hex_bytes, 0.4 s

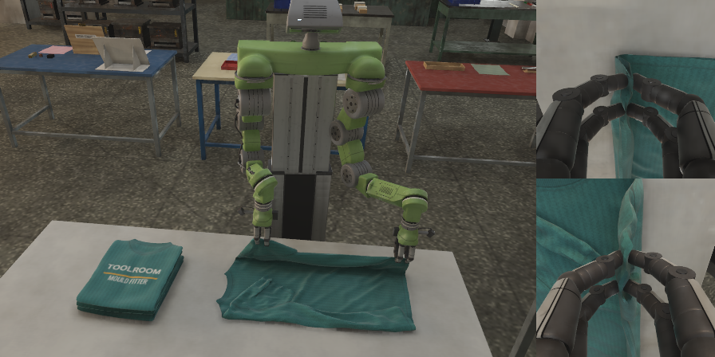R -5 1028 1278, 0 100 1, 11 -1 99, 0, tips 18 -7 147, 18 9 147, -18 3 147, -18 -13 146. L 503 1072 1238, 0 100 0, -11 0 -99, 0, tips 18 10 143, 18 -5 142, -18 -7 142, -18 8 143. Base. Camera 1160, 1 51 86, 100 -1 0

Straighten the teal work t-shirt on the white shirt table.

8025EE85C800800800FFF800800800800800800800800800800800800803943839800800800FF1800800800800800800800800800800800800800800800
